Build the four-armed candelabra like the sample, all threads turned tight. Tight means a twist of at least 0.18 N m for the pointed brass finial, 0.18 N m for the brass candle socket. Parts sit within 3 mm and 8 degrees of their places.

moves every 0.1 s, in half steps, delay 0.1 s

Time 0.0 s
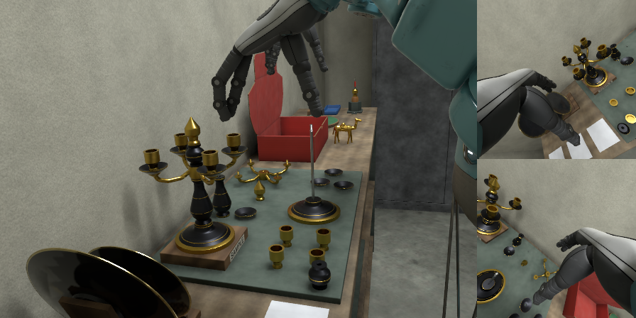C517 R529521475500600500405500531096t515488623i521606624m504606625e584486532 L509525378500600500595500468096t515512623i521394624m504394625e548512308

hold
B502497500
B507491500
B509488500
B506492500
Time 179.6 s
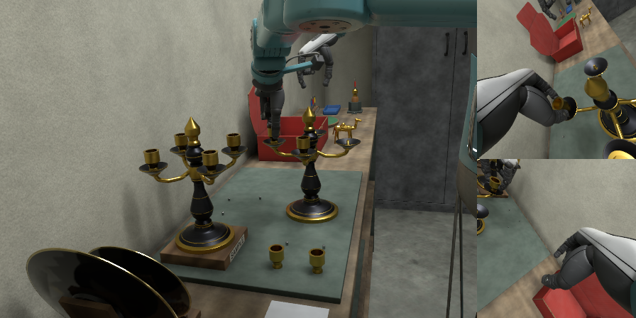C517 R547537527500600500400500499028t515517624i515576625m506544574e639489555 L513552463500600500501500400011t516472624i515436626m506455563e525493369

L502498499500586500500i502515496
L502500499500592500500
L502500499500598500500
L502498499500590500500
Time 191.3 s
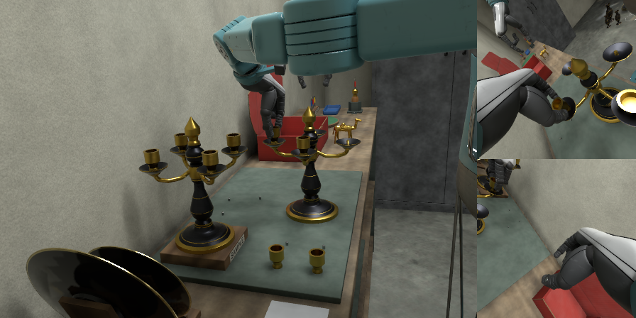C517 R547537527500600500400500499028t515517624i515576625m506544574e639489555 L514553462500600500446500416010t515470624i515435625m506455563e526503377

L500500500498578501500
L499500498498570501500
L499498498500548500500
L502498499500520500500
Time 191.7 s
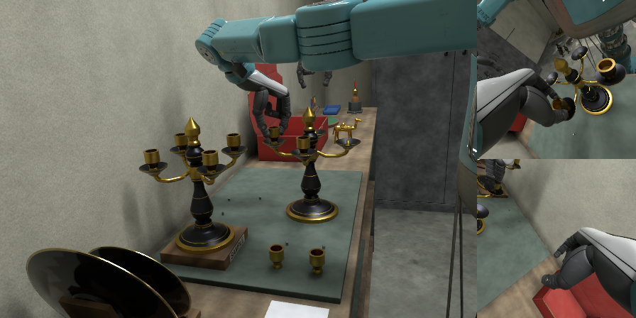C517 R547537527500600500400500499028t515517624i515576625m506544574e638489555 L514553462501600500410501457011t515471624i515436625m506455563e533504399

L499498498499504503500
hold
Lt500489498i502512497
Lt500495499i501505499
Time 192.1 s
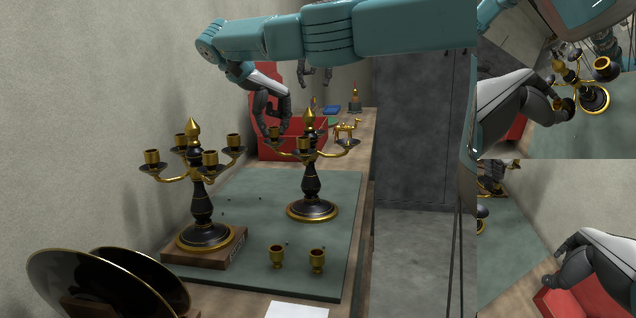C517 R547537527500600500400500499028t515517624i515576625m506544574e639489555 L514552462500600500408500461011t515471624i515436625m506455563e535503403

L499500498500498500500t500500499i500499500
L497502499500480500500t500501500
L497502499500454500500t500502500i500499500e465502419
L499500498500436500500t500502500i500498500
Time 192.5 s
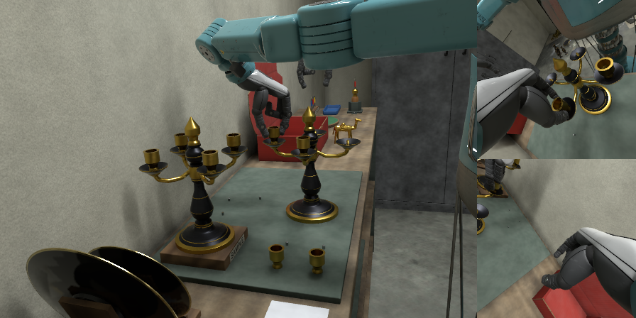C517 R547537527500600500400500499028t515517624i515576625m506544574e639489555 L514553462500600500415499447014t515473624i515433626m506455563e531504396

L501500497500422500500
L500500500502408499500
L500500500502404499500e483480406
L500498500502408499500e492456424
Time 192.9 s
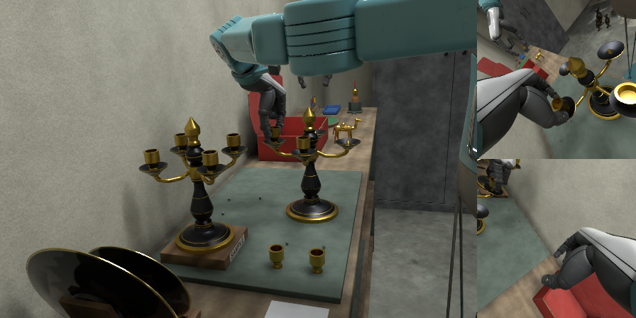C517 R547537527500600500400500499028t515517624i515576625m506544574e639489555 L513553462499600499462499408016t515474624i515431626m506455563e526502375

L502498499502412499500
L503500501502418499500e502438471
L500500500502424499500
L500500500502422499500e502482499
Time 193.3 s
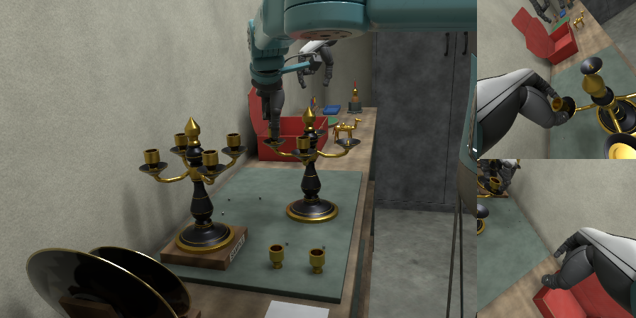C517 R547537527500600500400500499028t515517624i515576625m506544574e639489555 L514553462500600499521499402016t515475624i515431626m506455563e526490368

L503500501502418499500e498520507
L498500501500412500500
L498500501500406500500
L499498503500400500500
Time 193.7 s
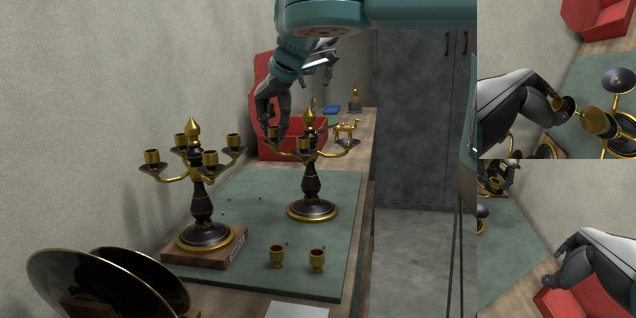C517 R547537527500600500400500499028t515517624i515576625m506544574e638489555 L514553462501600499575499434016t515475624i515431626m506455563e526492373

L499498503501398502500m500501502
L498500501501398502500t500501501i500499500m500501505
L500502500500398500500m500500506e524506591
L500500500500398500500m500500504
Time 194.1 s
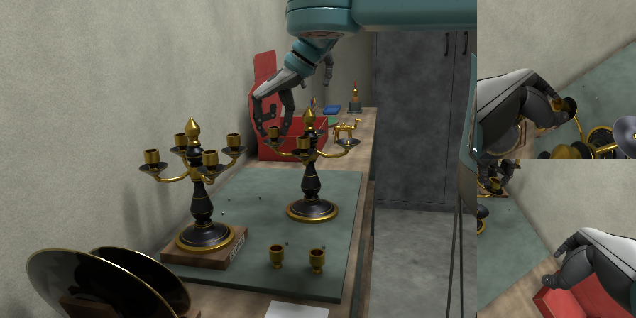C517 R547537527500600500400500499028t515517624i515576625m506544574e638489555 L513552462500600501600500493016t514475624i515431626m506457566e528493386

L500500500498398501500m500500502
L502500499497414499500t501500500m500500502
L503502501500452500500m500500502
L502502499m500500502
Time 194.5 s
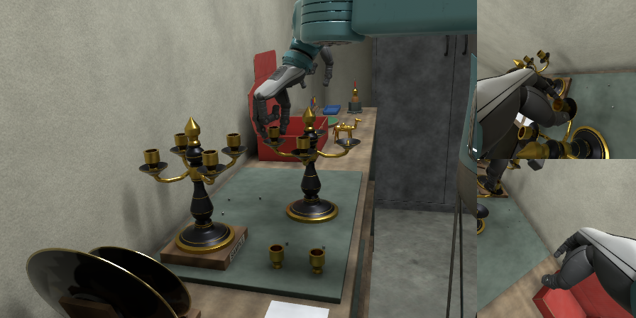C517 R547537527500600500400500499028t515517624i515576625m506544574e638489555 L514552462500600500582500557017t515476625i515430626m506457570e535497404

Lm500500502
Lm500500502
Lm500500502
Lt500497500i500502500m500500502
Lt500494500i500506500
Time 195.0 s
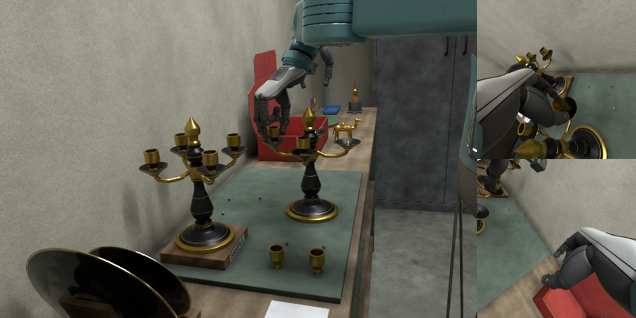C517 R547537527500600500400500499028t515517624i515576625m506544574e639489555 L514553462500600500582500557017t515476625i515430626m507457572e535497404

L498500501t500494500
L498500501500502500500t500499500i500506500
L498500501500504500500t500496499i500503499
L498500501500534500500t501491498i501508498m500500499e487484473
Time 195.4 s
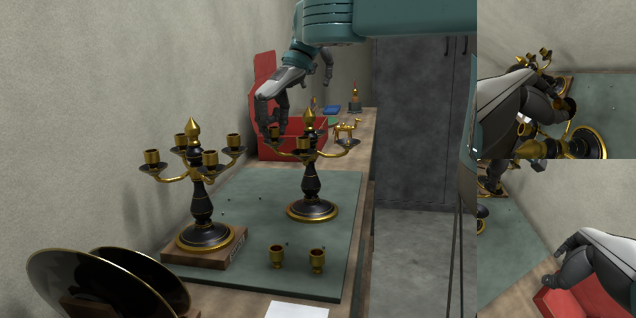C517 R547537527500600500400500499028t515517624i515576625m506544574e639489555 L514552462500600500582500557012t515473625i515434626m507457574e535497404

L500500500500574500500t501486496i502512496m500500497
L502500499500596500500t502485496i502513496
L499500498500600500500t501485496i502513496m500500497
L500500500499600498500m500500497e474484411
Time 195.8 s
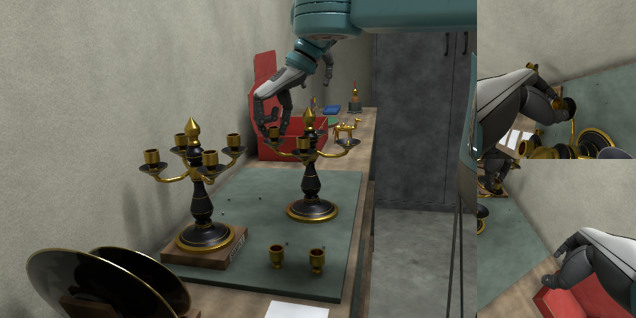C517 R547537527500600500400500499028t515517624i515576625m506544574e639489555 L514553462500600500600500507010t516471625i515436625m507457571e529493389

L500500500499602498500t499485496m500500497
L502498499500602500500m500500497
L501500497500602500500
L499500498502596499500t499486496i502514496m500500497e494506440
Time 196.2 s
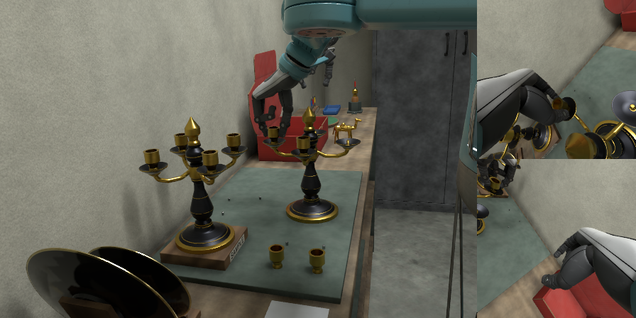C517 R547537527500600500400500499028t515517624i515576625m506544574e639489555 L514553462500600499578500438010t516471625i515435625m507457567e526493373

L500500500502590499500e498494462
L500498500502584499500m500500497
L498498501500580500500
L497500499499578498500
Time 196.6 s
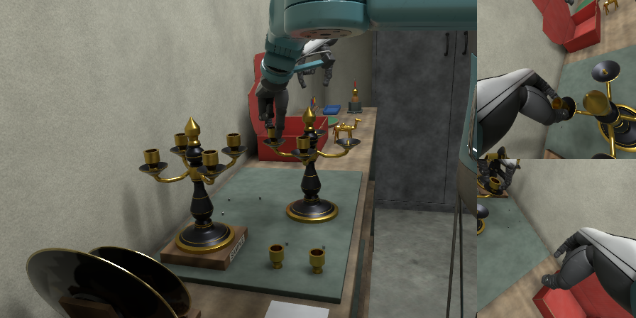C517 R547537527500600500400500499028t515517624i515576625m506544574e639489555 L514553462500600500525500403009t516470624i515435626m507456564e525494367

L498500501500580500500m500499499e500536522
L498498501500584500500
L500498500500588500500
L498500501500596500500
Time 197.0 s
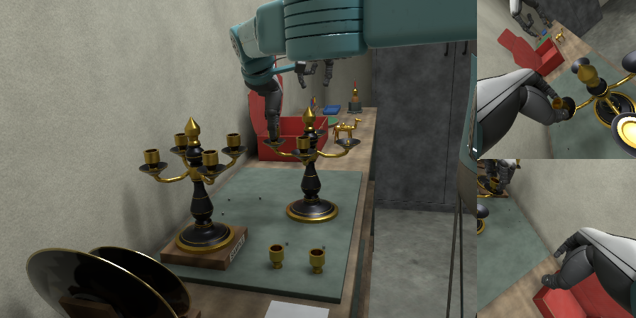C517 R547537527500600500400500499028t515517624i515576625m506544574e639489555 L514553462500600500466499406010t516470624i515435626m507456563e526502375

L500500500500594500500
L500498500500582500500
L498500501498570501500
L500498500499556503500
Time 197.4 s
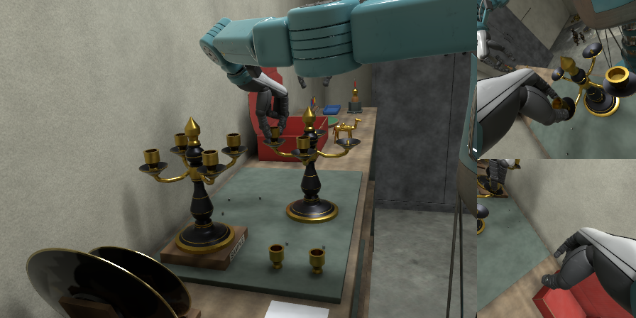C517 R547537527500600500400500499028t515517624i515576625m506544574e638489555 L514553462501600501417501444010t516470624i515435626m507456563e532504397

L500498500499532503500
hold
Lt498489497i502513497m500499500
Lt498493498i502509498
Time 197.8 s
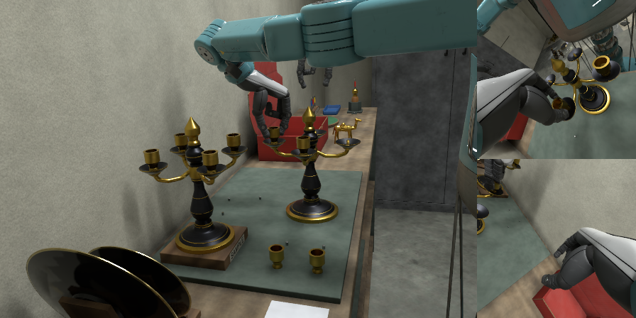C517 R547537527500600500400500499028t515517624i515576625m506544574e638489555 L514553462500600501408501462010t516470625i515435626m507455563e535503404

Lt498495499i502508498
Lm500500501
L499498498i501508498m500501502
hold
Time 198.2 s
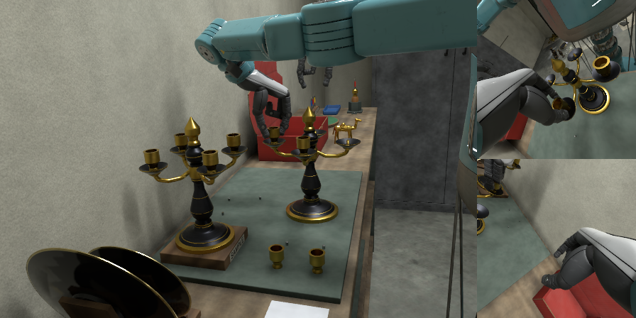C517 R547537527500600500400500499028t515517624i515576625m506544574e639489555 L514553462500600500408500461012t515471625i516435626m507455563e535503404

Lt499493498
Lt499491497i501510497
Lt499490497i501511497m500500499
Lt500494499i501508498
Lt500498500i501503500
L498498501500498500500t500501500i501500500m500500501
L498500501500478500500t500501500i500499500m500500501e480498460
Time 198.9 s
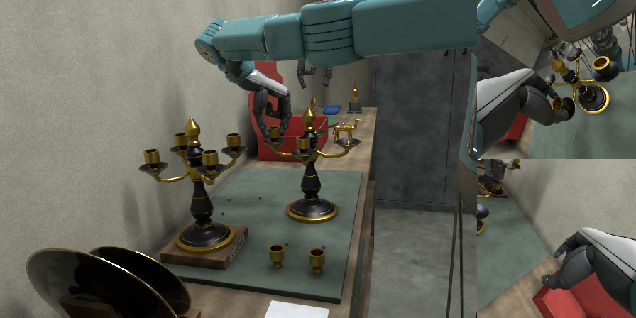C517 R547537527500600500400500499028t515517624i515576625m506544574e639489555 L514552462500600500408500461011t515471625i515434626m507456564e535503403

L498500501500452500500t500502500i500499500
L500500496500438500500t500503500i500498500
L501500497502424499500t500504500i500497500
L500500500502410499500i500497499e474492392
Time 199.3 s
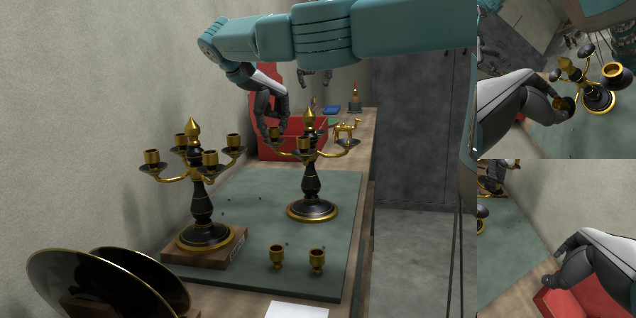C517 R547537527500600500400500499028t515517624i515576625m506544574e639489555 L513552462499600499427499432016t514474625i516431626m507456564e528504385

L503500501502404499500t500502500
L503500501502406499500i500500499m500501504e492456428
L503500501502414499500t501500500i500502500m499500506
L502500499502422499500m499501507e503432475
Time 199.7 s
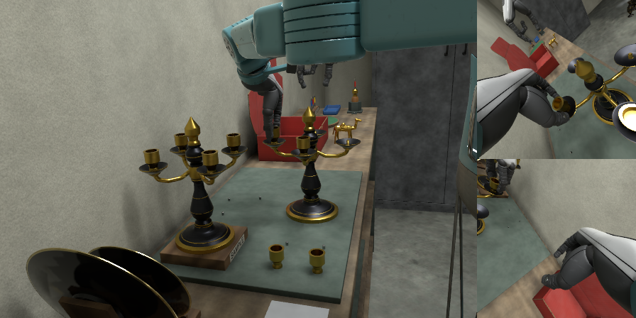C517 R547537527500600500400500499028t515517624i515576625m506544574e639489555 L513552462499600499486499401018t514476625i516429625m507456567e525495369

L502500499501426497500m500500505
L502500499501424497500m500500502e504464500
L503500501502422499500m500500502e498512507
L499500503502416499500m500500502e497528520
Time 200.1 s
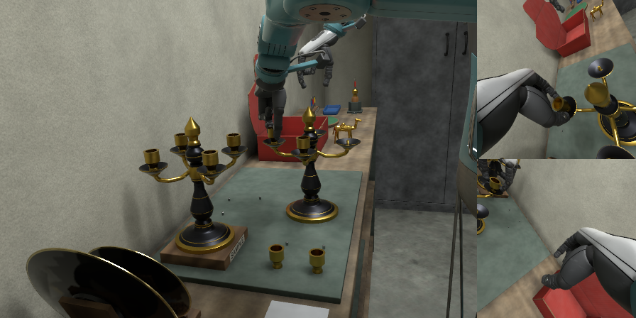C517 R547537527500600500400500499028t515517624i515576625m506544574e639489555 L514553462500600499533499406018t515476625i516430626m506457572e526487369

L498498501500408500500
L498498501500402500500
L499500503501398502500
L498502501501398502500
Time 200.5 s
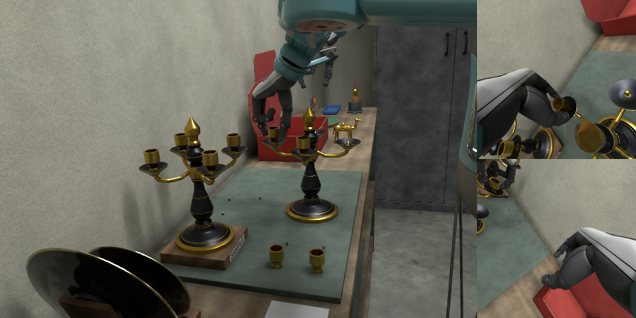C517 R547537527500600500400500499028t515517624i515576625m506544574e638489555 L513552462501600500589499453017t515476625i516430626m506457574e527491380

L500500500498398501500e524504589
L500500500497398499500
L501500502500398500500e533528586
L502500499500408500500
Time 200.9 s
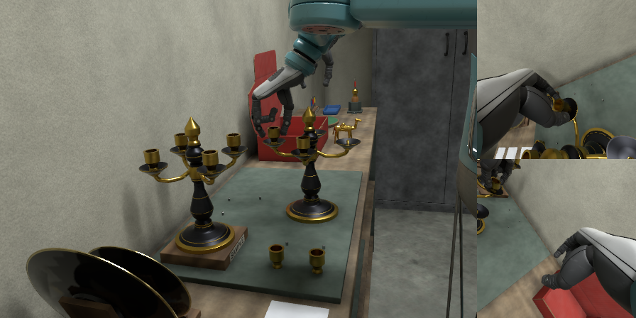C517 R547537527500600500400500499028t515517624i515576625m506544574e638489555 L513552462500600500599500517017t515476625i516430626m506457574e531492394

L502500499498444501500
hold
L500502500500498500500
hold
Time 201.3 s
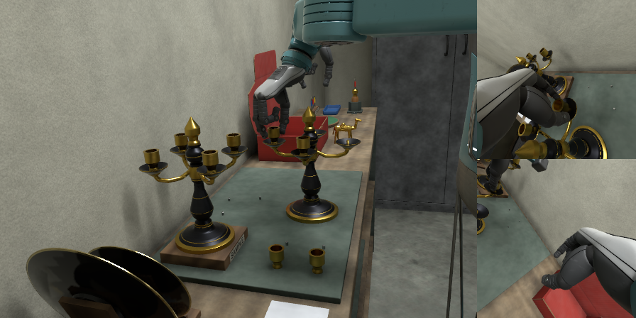C517 R547537527500600500400500499028t515517624i515576625m506544574e638489555 L513552462500600500582500557017t515476625i516430626m506457574e535496404

Lt500496500i500504500
Lt500494500i500505500
L500500500500502500500t500494500i500505500
Lt500500499i500505500
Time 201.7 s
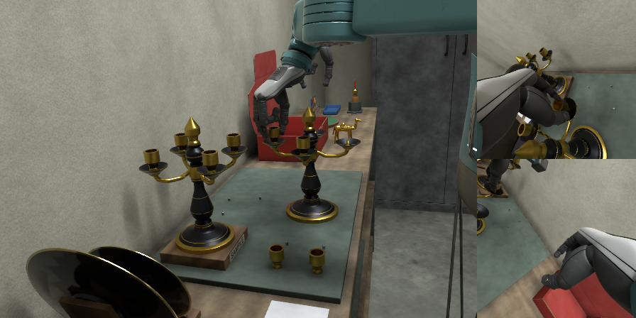C517 R547537527500600500400500499028t515517624i515576625m506544574e639489555 L514552462500600500582500557014t515474625i516433626m506457574e535496404

L499500498500510500500t500496499i500503499
L500500500500546500500t501491498i501507498m500500498
L500500500500582500500t501485496i501511496m500500497
L499500498500598500500t501485496i502512496m500500497
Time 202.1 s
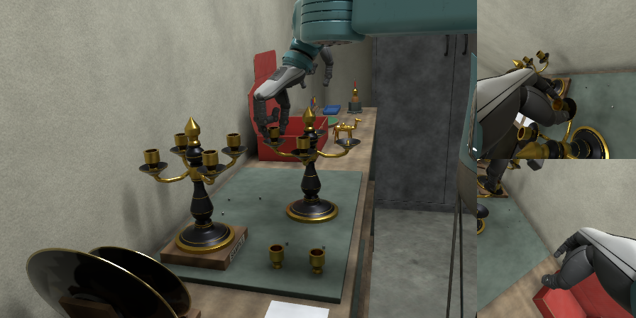C517 R547537527500600500400500499028t515517624i515576625m506544574e639489555 L514552462500600500593500537011t516472625i516436625m506457573e532495397

L499500498500600500500t500486496m500500497
L499500498500602500500i502512497m500500497e475492413
L500500500500602500500m500500497
L499500498502602499500t498487496m500500497
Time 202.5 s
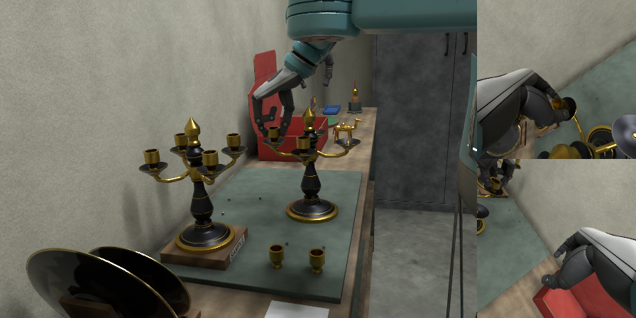C517 R547537527500600500400500499028t515517624i515576625m506544574e639489555 L514553462500600499593500464010t517471624i516436625m507457569e526494379

L499500498501600497500e492502430
L499500498499594498500m500500497
L499500498500586500500e499498468
L497500499502582499500t499489497m500500497
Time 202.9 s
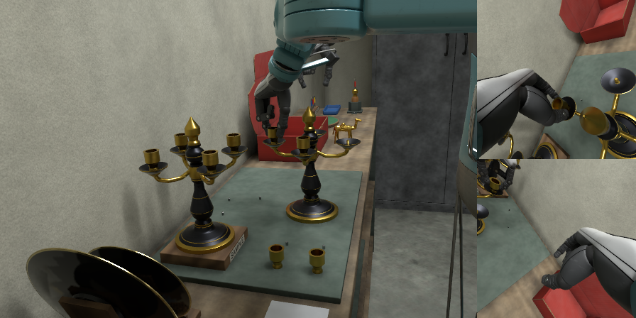C517 R547537527500600500400500499028t515517624i515576625m506544574e639489555 L514553462500600499555499416010t516470624i516435626m507457566e525494369

L497498499501582497500
L497500499501582497500e499532515
L498500501500582500500i502514496m500499499
L498498501500584500500
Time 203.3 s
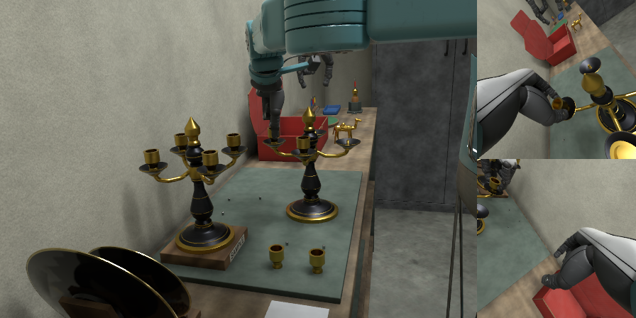C517 R547537527500600500400500499028t515517624i515576625m506544574e639489555 L514553462500600500490500400010t516470624i516435626m507456564e525500370

L498500501499590498500
L498500501499596498500
L500498500500590500500
L498500501500576500500
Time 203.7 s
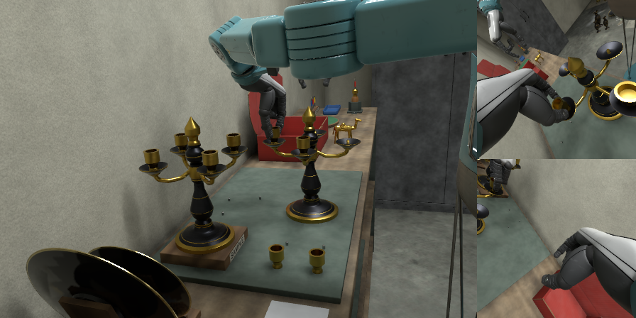C517 R547537527500600500400500499028t515517624i515576625m506544574e638489555 L514553462500600500437500422010t516470624i516435626m507456563e527505382

L498500501500566500500
L500498500498546501500
L500498500498522501500
hold
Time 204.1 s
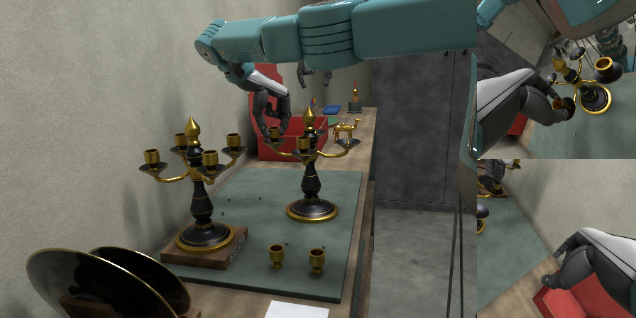C517 R547537527500600500400500499028t515517624i515576625m506544574e638489555 L514553462500600500408500461010t516470624i516435626m507456563e535503404

hold
Lt499490497i501513496
L500500500498494501500t500495499i501506499
L500500500501470502500t500501500i501500500e466500440
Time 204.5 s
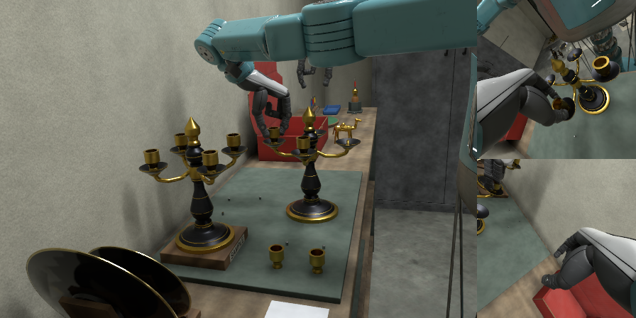C517 R547537527500600500400500499028t515517624i515576625m506544574e639489555 L514553462500600500408500462010t516470624i516435626m507456563e536503404

L500500500501446502500i500499500
L499500498500432500500t500501500i500498500
L500500500501418497500t501502500i500498500
L500500500502406499500t500503500i500498500e477490395
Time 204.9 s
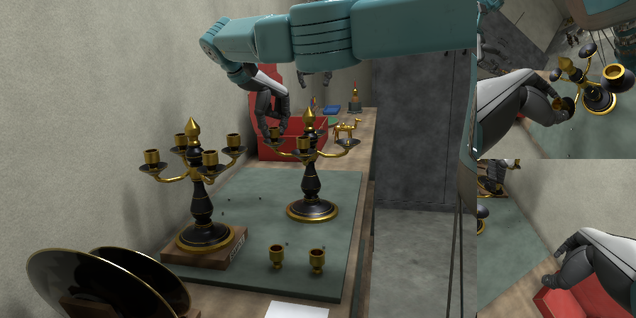C517 R547537527500600500400500499028t515517624i515576625m506544574e639489555 L513553462499600499430499429014t516472624i516432626m507456563e527504383

L502500499502404499500m500500501
L502498499502408499500m500501505e493452432
L503500501502416499500t500501500m500501507
L503500501502422499500m500501507e503436480
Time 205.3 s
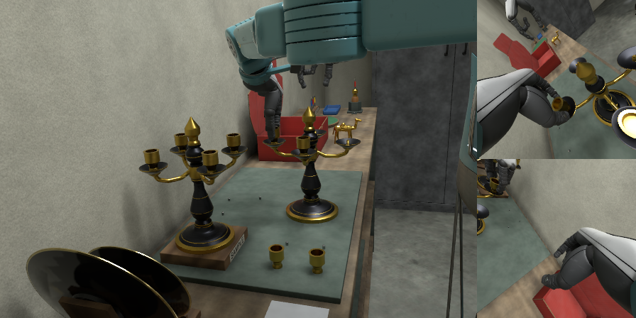C517 R547537527500600500400500499028t515517624i515576625m506544574e639489555 L513553462499600499491499400017t516475624i516430626m507456566e525495369

L502500499501424497500i499500499m500500506e504452494
L502500499501420497500e501496502
L501500502502416499500e498526511
L496500501501410502500m500500501
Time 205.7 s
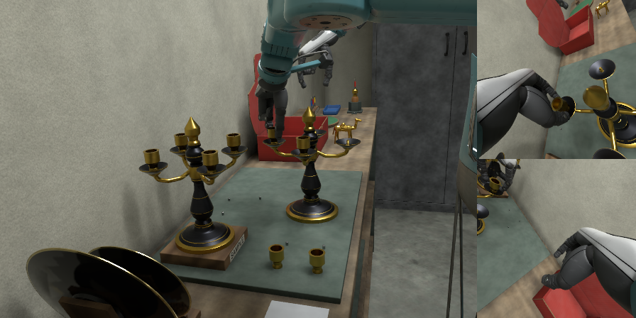C517 R547537527500600500400500499028t515517624i515576625m506544574e639489555 L514553462500600499539499408017t516475624i515430625m507457573e526490368

L496498501500404500500
L499498503500398500500
L501500502500398500500
L498500501499398503500e520498586
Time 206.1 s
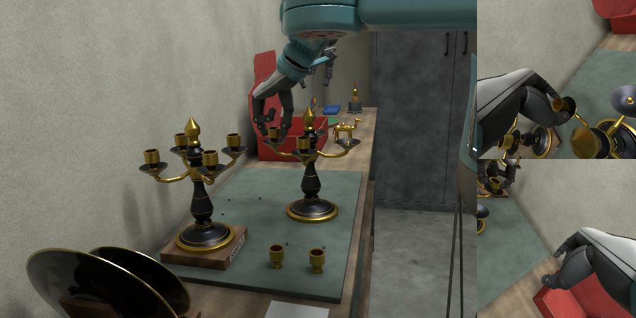C517 R547537527500600500400500499028t515517624i515576625m506544574e638489555 L514553462501600500589499454017t516475624i515430625m507457574e526493378

L498500501498398501500
L500500500498398501500
L502500499500398500500
L502500499500424500500
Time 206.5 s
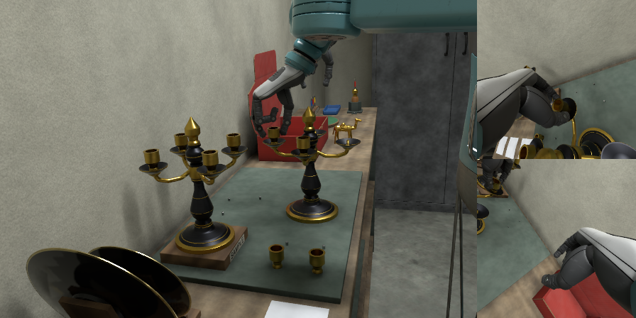C517 R547537527500600500400500499028t515517624i515576625m506544574e638489555 L513552462500600500597500526017t516475624i515430625m507457574e531495396

L502502499498464501500e517504532
hold
L500500500500500500500
L500500500i500499500
